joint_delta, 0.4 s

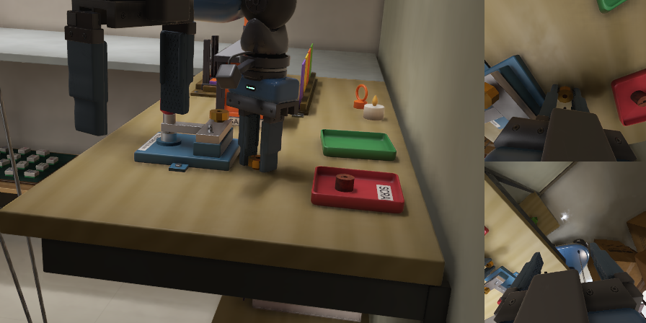R joints -16 26 81 0 -107 16, 570 -79 157, 0 0 -100, 0 -100 0, 94. L joints 6 10 79 0 -89 74, 493 256 15, 0 0 -100, 98 -18 0, 29. Torso joints 747. Camera 933 -463 280, -52 80 -31, 83 56 5

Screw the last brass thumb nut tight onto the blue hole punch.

R500500501500500500500 L499490588501423764495
